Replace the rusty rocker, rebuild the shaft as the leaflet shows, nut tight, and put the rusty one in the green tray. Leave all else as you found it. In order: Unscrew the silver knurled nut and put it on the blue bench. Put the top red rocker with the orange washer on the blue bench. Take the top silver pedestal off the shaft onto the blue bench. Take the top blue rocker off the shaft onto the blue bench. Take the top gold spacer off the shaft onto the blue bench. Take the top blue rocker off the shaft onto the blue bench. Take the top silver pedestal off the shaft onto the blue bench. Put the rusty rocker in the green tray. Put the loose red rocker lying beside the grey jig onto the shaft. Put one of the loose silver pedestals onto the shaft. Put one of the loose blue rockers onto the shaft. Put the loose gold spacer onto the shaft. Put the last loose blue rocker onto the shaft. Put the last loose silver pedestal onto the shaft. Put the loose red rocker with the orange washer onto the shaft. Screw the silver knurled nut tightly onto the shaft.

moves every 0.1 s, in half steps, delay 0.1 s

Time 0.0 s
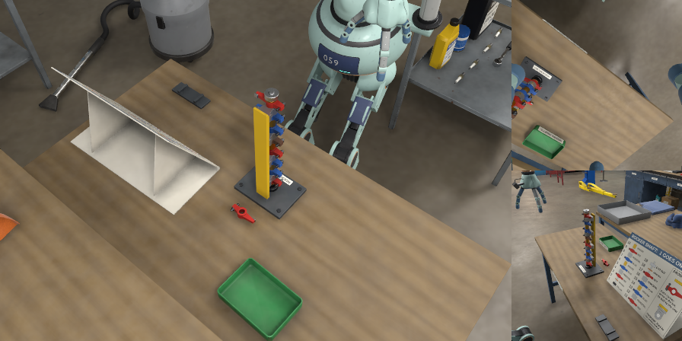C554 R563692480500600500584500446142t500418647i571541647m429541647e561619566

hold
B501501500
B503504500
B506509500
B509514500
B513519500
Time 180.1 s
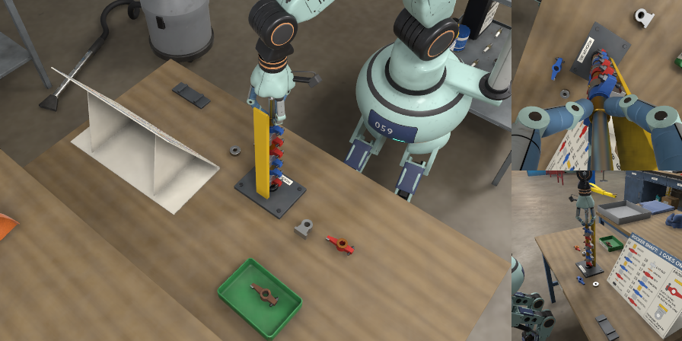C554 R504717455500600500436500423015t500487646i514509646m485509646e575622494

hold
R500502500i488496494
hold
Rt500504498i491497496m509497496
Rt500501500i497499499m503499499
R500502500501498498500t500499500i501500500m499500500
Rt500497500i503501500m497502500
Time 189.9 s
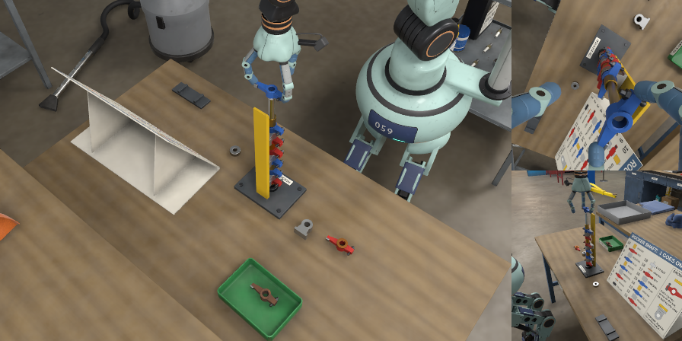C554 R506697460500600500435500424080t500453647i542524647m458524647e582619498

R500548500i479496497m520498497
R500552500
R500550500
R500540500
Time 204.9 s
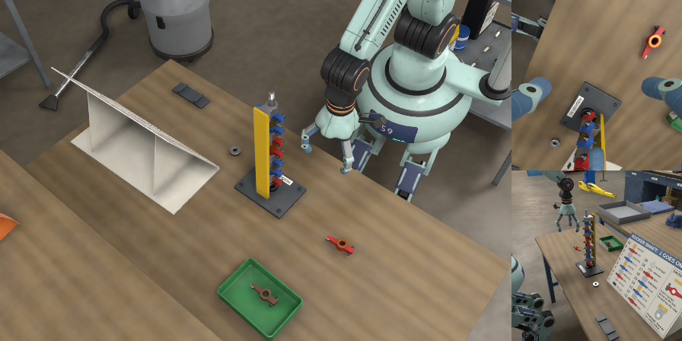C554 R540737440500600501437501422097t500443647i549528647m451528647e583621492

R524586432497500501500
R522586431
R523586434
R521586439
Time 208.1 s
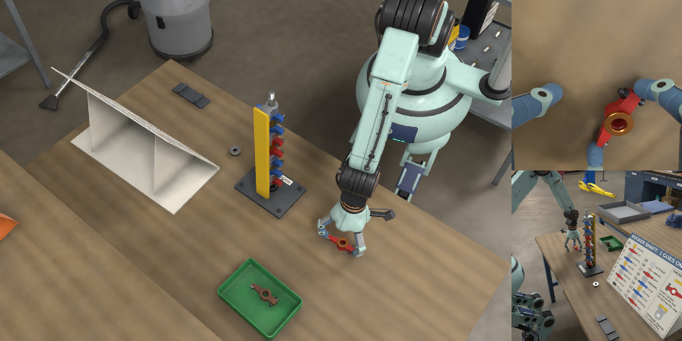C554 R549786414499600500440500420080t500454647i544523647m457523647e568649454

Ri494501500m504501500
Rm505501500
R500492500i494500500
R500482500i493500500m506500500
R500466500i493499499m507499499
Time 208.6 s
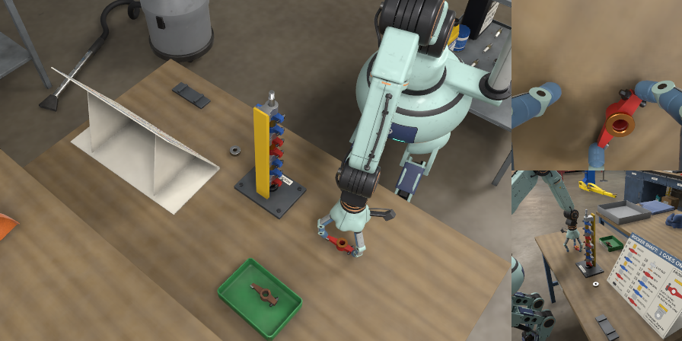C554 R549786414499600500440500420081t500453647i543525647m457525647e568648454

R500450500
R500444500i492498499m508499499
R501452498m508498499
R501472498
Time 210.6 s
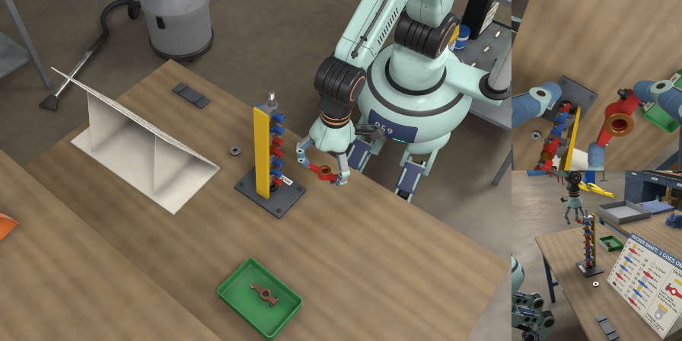C554 R534725428500600499438499421080t500453647i542523647m457524647e581622489

R466402529i486499498m515498498
R466404529i485499498
R466408531503502499500
R461412538m516498498
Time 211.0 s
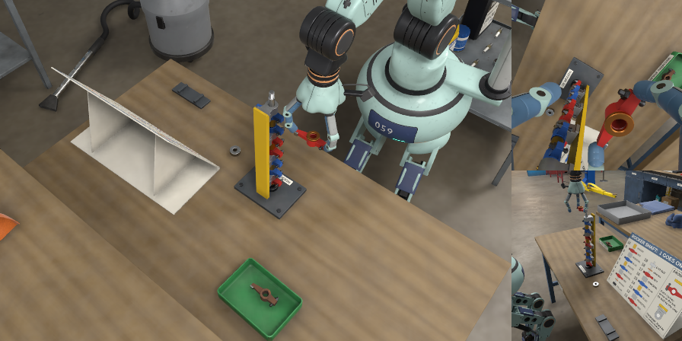C554 R526703434500600499438499422080t500453647i542523647m458523647e585619495

R453432550500502500500i484498498
R448456563
R447480571m517498498
R451500571
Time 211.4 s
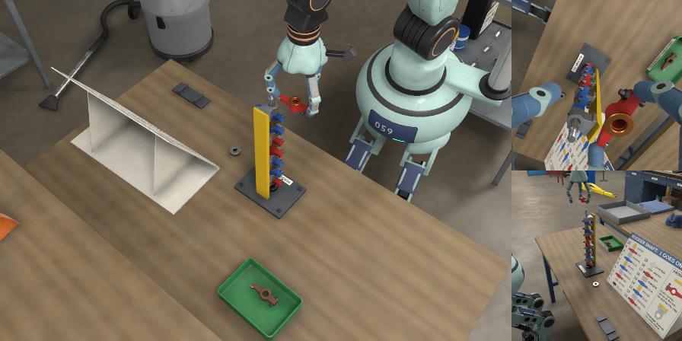C554 R517688445501600499437500423080t500453647i542524647m458523647e585619498

R458514561i483498498
R467522549502502501500
R482518529m518498498
hold
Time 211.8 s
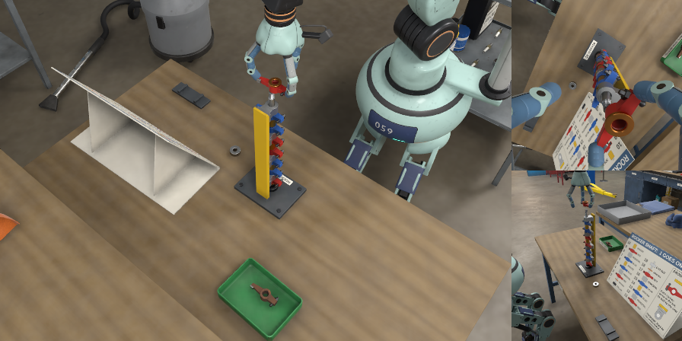C554 R507690458501600499436500423080t500453647i542524647m458524647e583619499

Ri482498497m518498497
Rm519498497
hold
R500504500i481498497m519497497
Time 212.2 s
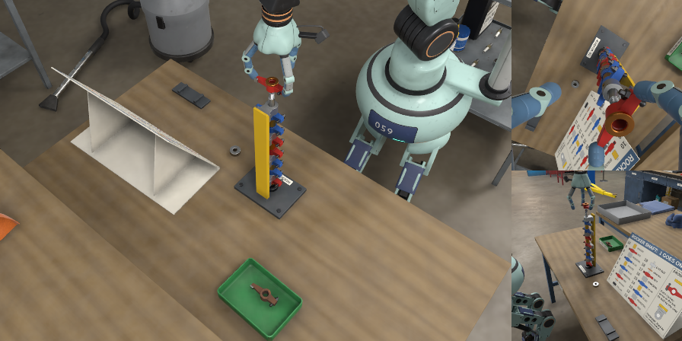C554 R507691460500600500436500423080t500453647i542524647m458524647e583619499

R499512497500502500500
R499520497500504500500m520497497
R500522500i480498497
R500526500
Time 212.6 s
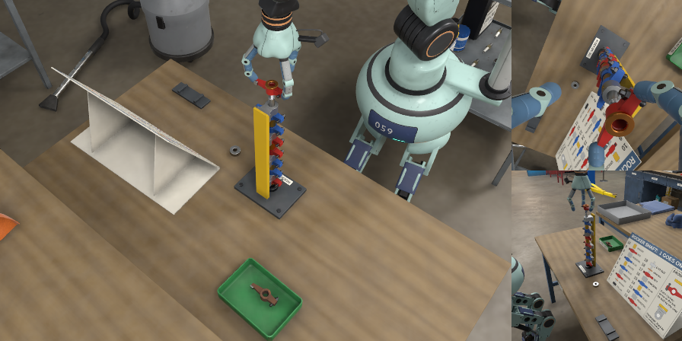C554 R506694459500600500435500424080t500453647i542524647m458524647e582619498

R500536500m520497496
R500540500m521497496
R500530500i479497497
R500516500
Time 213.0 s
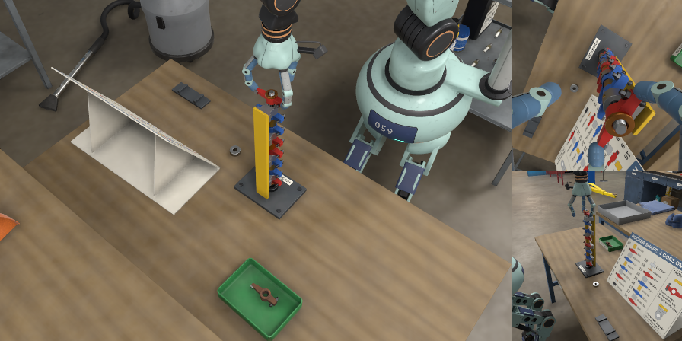C554 R506701459501600500435501424080t500453647i542524647m458524647e581619498

Rm521497496
hold
Ri478497496
Rm522497496
R502502501t500487500i489504499m511503499
R503502503i491505500m508505500
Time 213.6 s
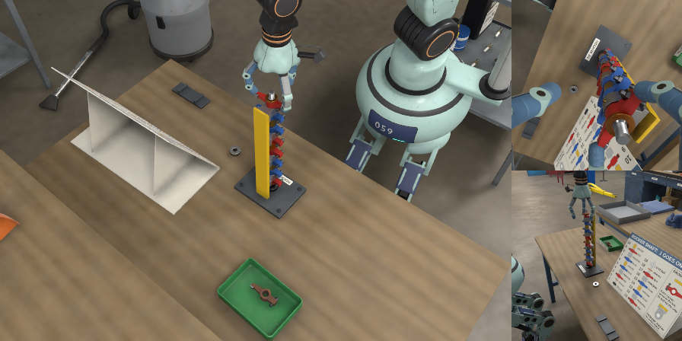C554 R506703459500600500435500424079t500453647i542524647m458524646e581620497

R504500506i493506500m507506500
R504500506i495505500m505505500
R503500503i496503500m503503500
Ri497503500m502503500
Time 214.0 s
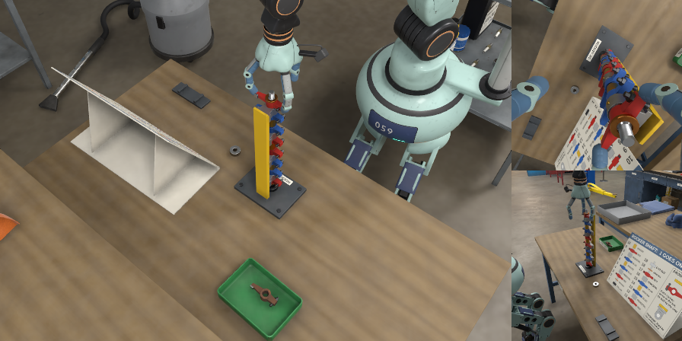C554 R507703460500600500435500424093t500441647i543530647m457530647e582619498

Ri498503500m501503500
R500502500i500503500m500503500
Ri501503500m499502500
Ri503500500m498502500
Ri504499500m497502500
Ri505497500m495498500
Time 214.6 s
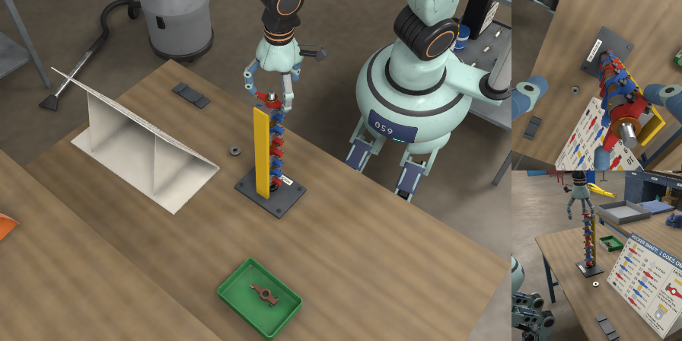C554 R508703461500600500435500424098t500440647i545534647m455533647e582619498

Ri505497500m494497500
Ri504498500
Rm497498500
hold
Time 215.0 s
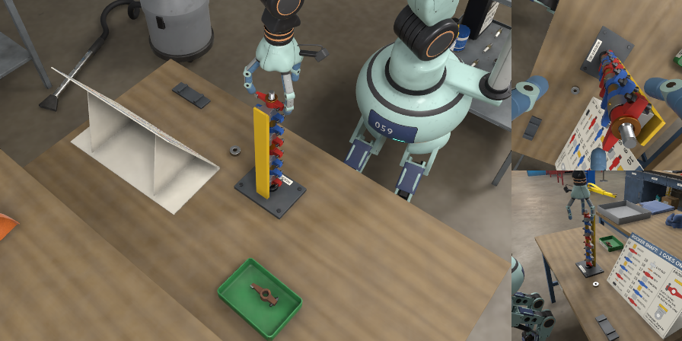C554 R507703461500600500435500424102t500440647i551530647m449531647e582619498

hold
R498478504500496500500t500503500i499499500m502499500
R494460510500488500500t500507500i494496500m506496500
R483472532500468500500t500502500i500499500m501500500
R472494553500448500500t500504500i495497500m505497500
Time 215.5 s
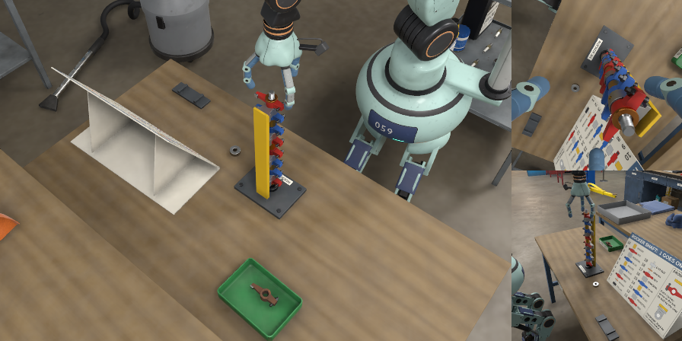C554 R507699462500600500438500422098t500443647i550529647m450529647e583619499

R465514559500438500500t500498500i501501500m499501500
R465528553502436501500
R467548545502434501500
R468564535499434502500
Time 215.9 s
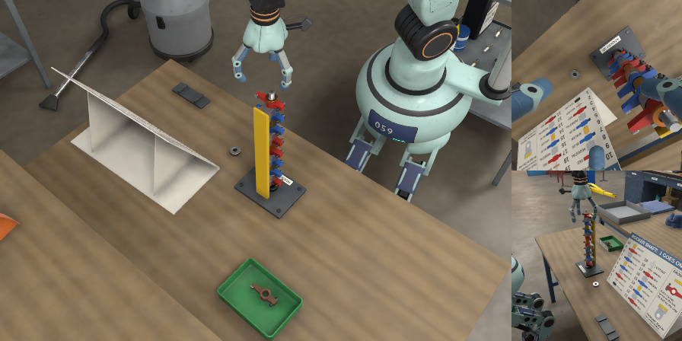C554 R500701473500600500477500403095t500444647i548528647m452528647e580619499

R470580525499436502500
R471592518502438501500
R473596513502438501500
R473598513501438503500
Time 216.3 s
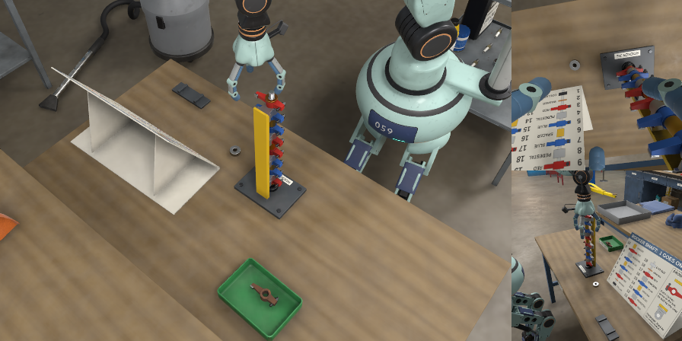C554 R493718479501600500525500403097t500443647i549529647m451528647e570623498

R472598515499440502500
R472600515499438502500
R473600513499438502500
R473598513501440503500
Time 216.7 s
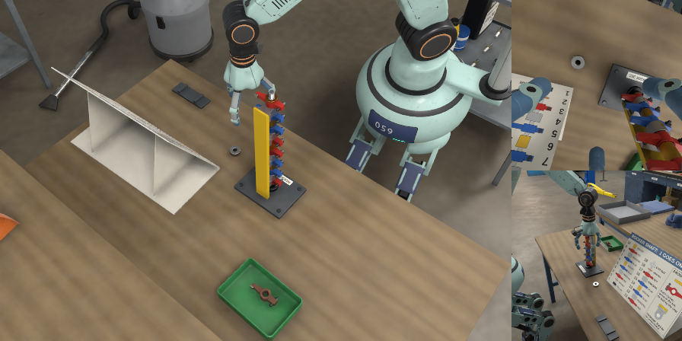C554 R487739482501600500566499425097t500443647i549529647m451528647e557629495

R473600513501438503500
R473598513499440502500
R476596512500446500500
R481590509500458500500
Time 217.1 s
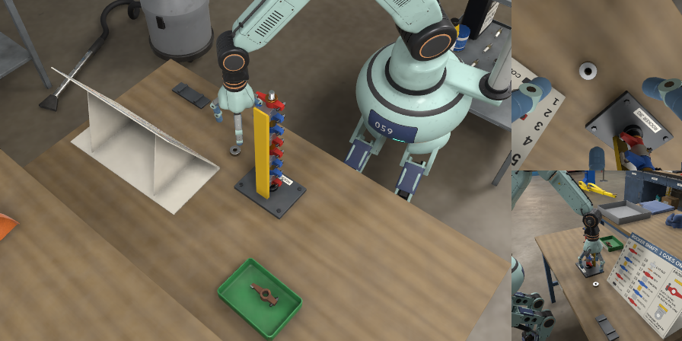C554 R481761485500600500592500462097t500443647i549529647m451528647e543639494

R488582504499472502500
R495564502499488502500
R500536500
hold
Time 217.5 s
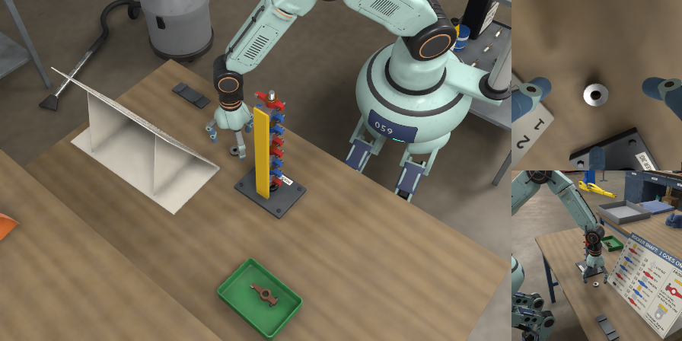C554 R478778486501600500599499483097t500443647i549529647m451528647e533650492

hold
hold
R499510502t500506500i496498500m504497500
R499518502t500512500i491494500m510494500
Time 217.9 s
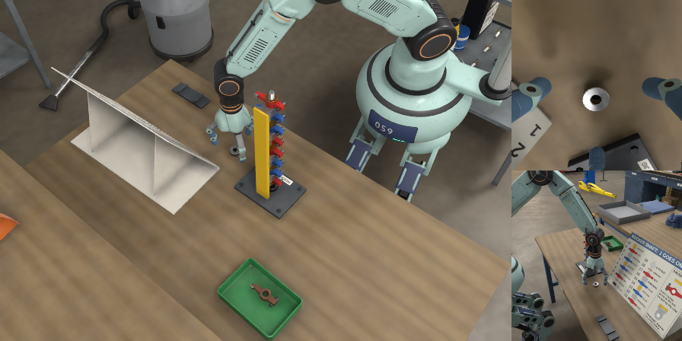C554 R478780486500600500599500483097t500443647i549529647m451528647e532650492

R500522500501500503500
R500522500t500510500i490494500m510494500
R500520500500500500500t500511500i490494500m510494500
R500518500t500512500i489494500m511494500
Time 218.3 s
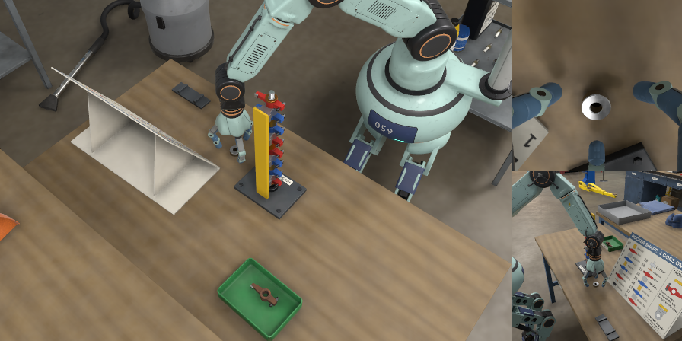C554 R478784486499600500599501483075t500455647i540523647m461523647e531653491

R500512500t500508500m507496500
Rt500505499i494496498m506497498
Rt500508498i489494497m511494497
Rt500510497i487493496m513493496
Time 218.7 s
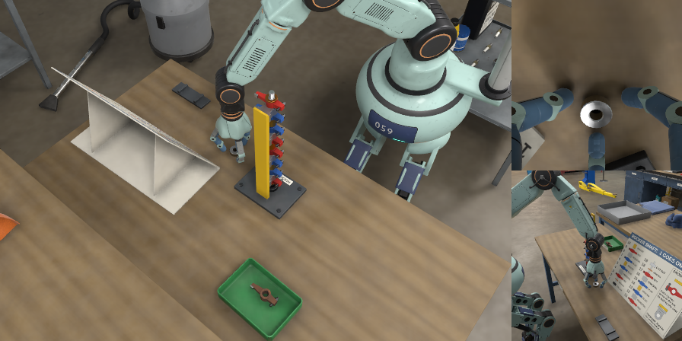C554 R478787486500600500599500483052t500466647i530517647m470517647e529655491

Rt500503501i498499501m502499501
Rt500502501i499499502m501499502
Rt500501501i500500502m500500502
Rt500504501i497498501
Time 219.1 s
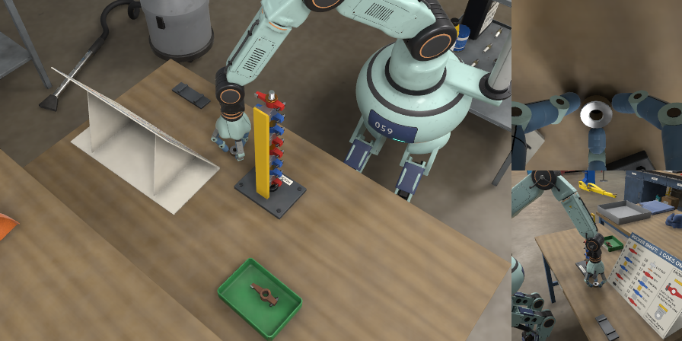C554 R478787486500600500599500483037t500473646i523513646m478513646e529655491

Rt500504500i496498500m504498500
Rt500504500i496498500m504498500
Rt500505500i495497500m504498500
Rt500501500i498499500m499500500
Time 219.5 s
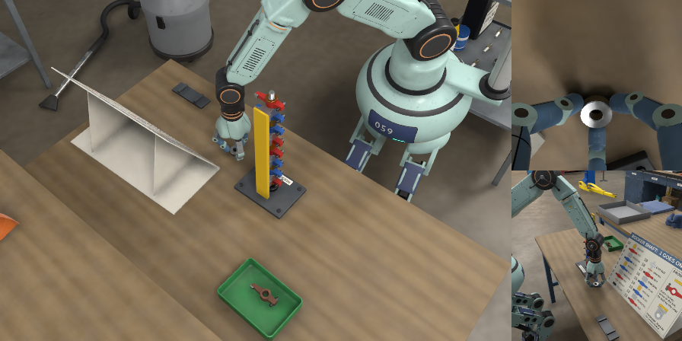C554 R478787486500600500599500483029t500477647i520511647m480512647e529655491

Rt500504498i495497497m505497497
Rt500507496i490494494m510494495
hold
Rt500507497i491495496
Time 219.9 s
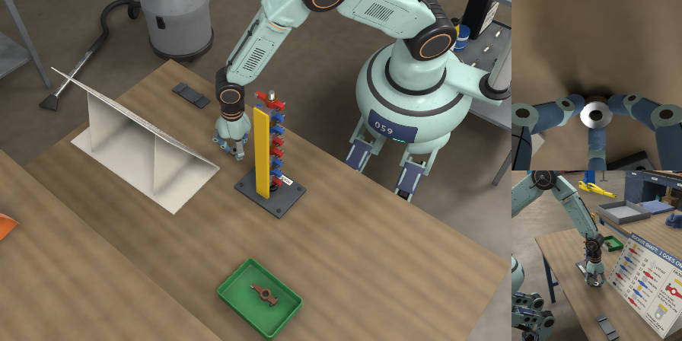C554 R478787486500600500599500483026t500478646i518510646m481511646e529655491

hold
hold
R500490500
R500478500
R500462500
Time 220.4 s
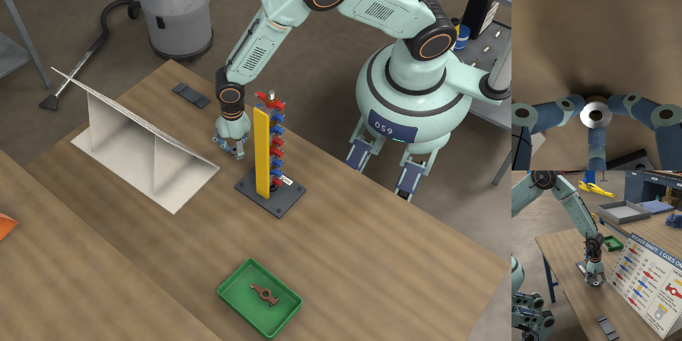C554 R478785486500600500599500483026t500478646i518510646m482511646e530654491

R500448500
R500448500t500508497i490495496m510494496
R500456500t500509497i489494495m511493495
R500474500t500510496i487493494m513492494
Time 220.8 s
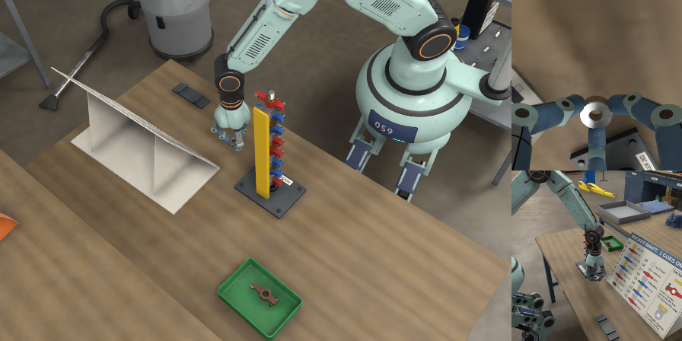C554 R478775486499600500599501483026t500478646i518510646m482511646e534648492

hold
hold
hold
R508468497500498500500
R518434492500496500500
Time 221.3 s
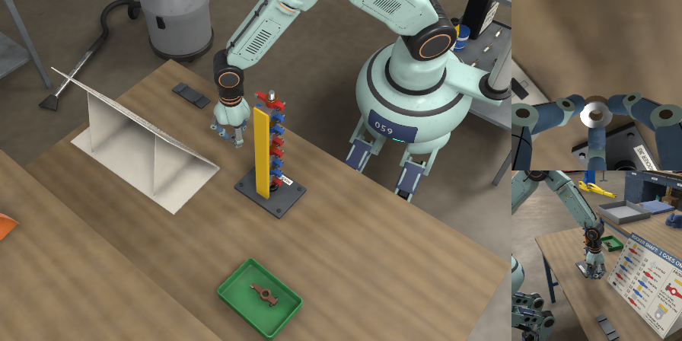C554 R478773486500600500599500483026t500478646i518510646m482510646e536646493

R526412489500494500500
R529400488500492500500
R531392489500492500500
R531394489501494498500
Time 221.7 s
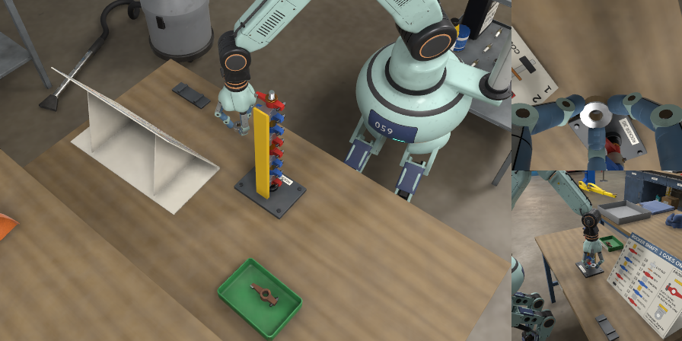C554 R483755484499600500599501487026t500478646i518510646m482510646e548636494

R531392489499494497500
R529392486499494497500
R529392486501492498500
R531392487501492498500
